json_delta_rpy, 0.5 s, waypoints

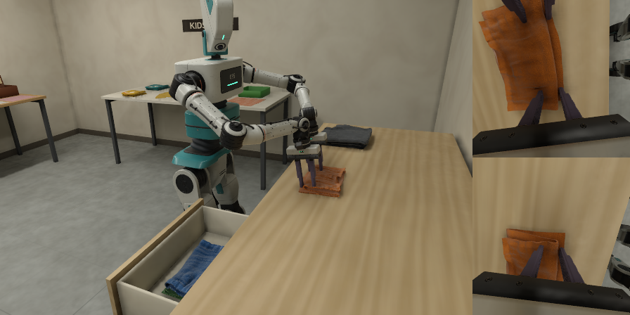R 527 -79 821, 17 0 -98, -98 -2 -17, 40. L 516 99 820, 17 1 -99, -98 -3 -17, 40. Base. Camera 829 -1324 1436, -42 83 -36, 90 44 -3

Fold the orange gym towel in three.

{"right": {"position": {"x": 0.0, "y": -0.1, "z": -4.6}, "rotation": {"roll": 0.0, "pitch": 0.1, "yaw": 0.0}}, "left": {"position": {"x": 0.0, "y": -0.2, "z": -4.4}, "grip": 0.24}, "base": {"forward": -0.2, "left": 0.0, "turn_left": 0.0}}
